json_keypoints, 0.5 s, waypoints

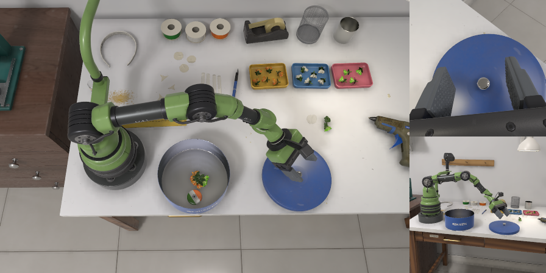R 525 -50 842, 65 -50 -57, -61 -79 0, 62. Camera 259 -296 1689, 0 37 -93, 100 -1 0
{"arm": {"points": [447.1, 10.0, 910.5, 549.9, -17.6, 841.6, 499.5, -82.5, 841.4]}}

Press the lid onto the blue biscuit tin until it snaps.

{"arm": {"points": [455.0, 2.0, 863.1, 555.1, -29.3, 794.2, 510.2, -87.0, 794.0]}}
